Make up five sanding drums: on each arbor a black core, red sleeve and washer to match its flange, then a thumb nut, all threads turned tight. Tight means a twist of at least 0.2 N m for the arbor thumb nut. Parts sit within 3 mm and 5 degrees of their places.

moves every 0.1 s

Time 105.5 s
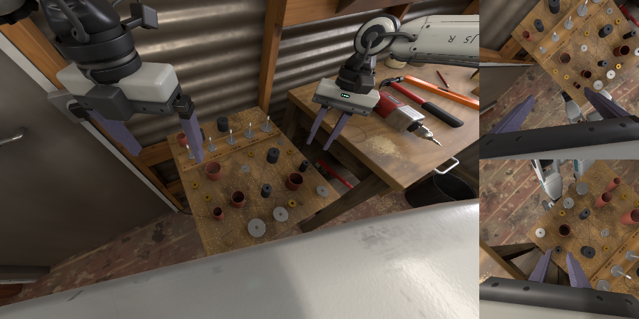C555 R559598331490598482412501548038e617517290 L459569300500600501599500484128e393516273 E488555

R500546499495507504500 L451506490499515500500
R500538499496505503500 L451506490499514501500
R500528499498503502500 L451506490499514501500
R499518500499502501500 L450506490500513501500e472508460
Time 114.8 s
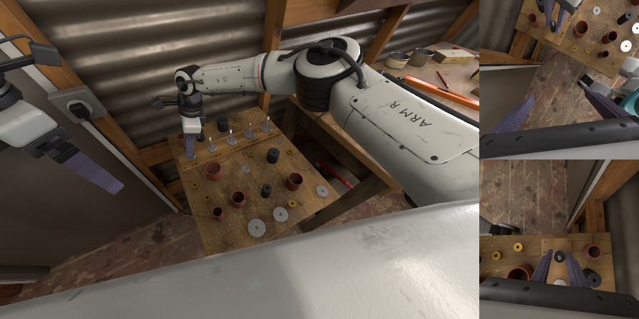C555 R451619343474596492471500596035e532534313 L422576293500600500588500453128e369527243 E488555

R500489500
R500478499
R503470496
R506468490500500500508
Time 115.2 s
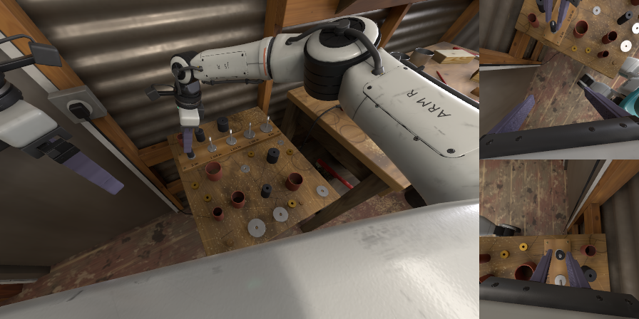C555 R452609342474596492471500596035e534528314 L423576293500600500588500453128e369527243 E488555

R510473480
R516483471
R521494462e529477502
R524502456e528478500
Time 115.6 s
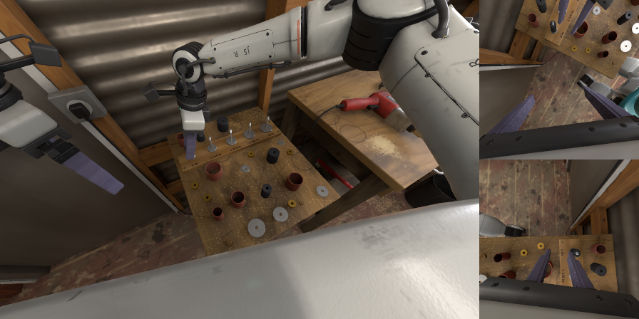C555 R460603328473596493471499596043e546517315 L422576293500600500588500453128e369527243 E488555

R526508454e525482499
R526512454e521486498
R525514454e516487497
R525514454e511487496
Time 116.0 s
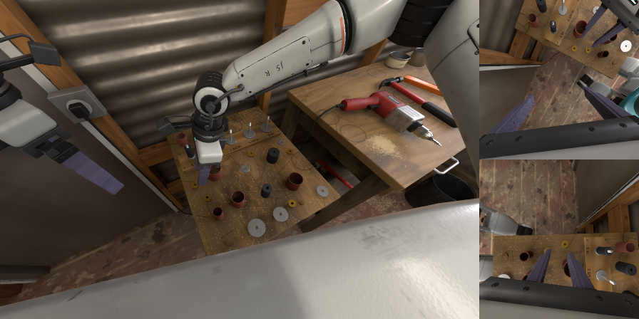C555 R470608308473596493471499596043e555510314 L422575293500600500588500453128e369527243 E488555

R525513454e508487496
R524513456e502487495
R520511463e498488495
R515510471e496492497
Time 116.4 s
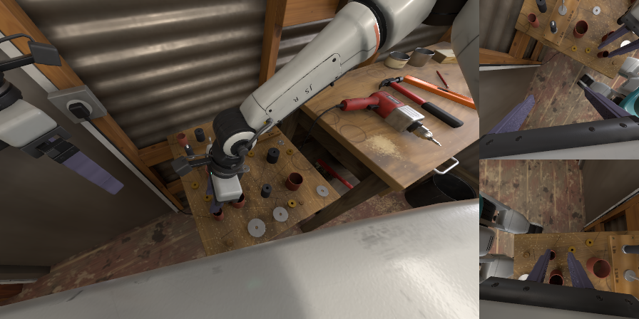C555 R479612292473596493471499596043e556503311 L422575293500600500588500453128e369527243 E488555

R510508482e496498499
R505507492e497501500
R502505497e497502500
hold
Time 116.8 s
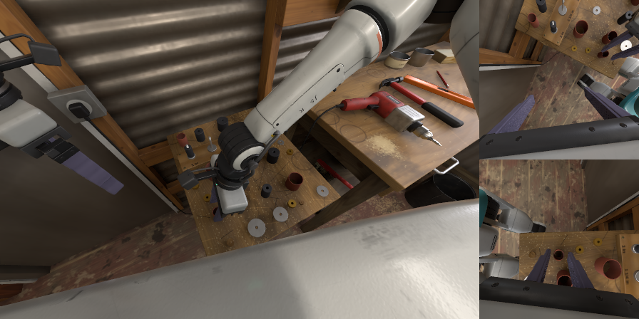C555 R482615287474596492471500596043e555503311 L422575293500600500588500453128e369527243 E488555

hold
hold
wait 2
R500516500
R500531500
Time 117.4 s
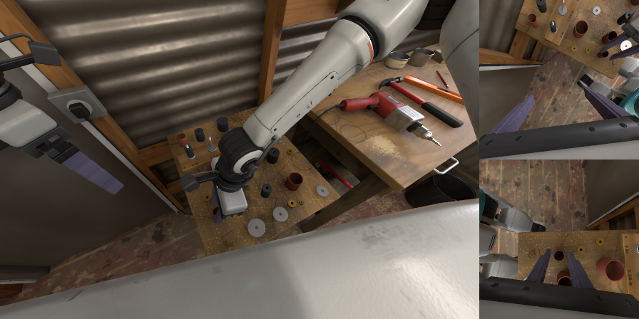C555 R482620287474596492471500596043e553504312 L422575293500600500588500453128e369527243 E488555

R500527500
R500513501
R500504501
hold
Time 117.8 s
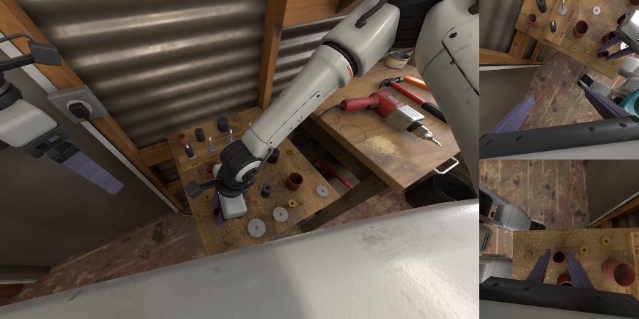C555 R482626287474596492471500596043e551510313 L422575293500600500588500453128e369527243 E488555

hold
R500500500500500500484
hold
hold
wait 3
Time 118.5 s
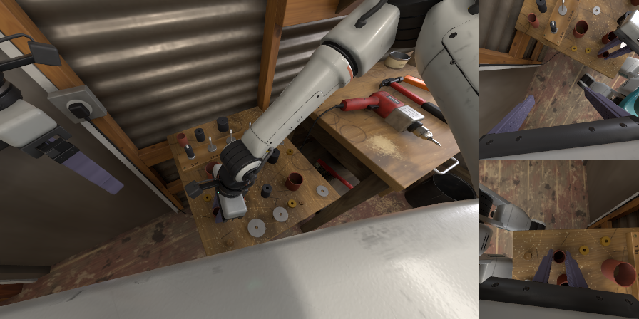C555 R482626287474596492471500596029e551510313 L422575293500600500588500453128e369527243 E488555

R497489505500501500497
R493479512500502500500
R486477524500503500500
R481481535500504500500
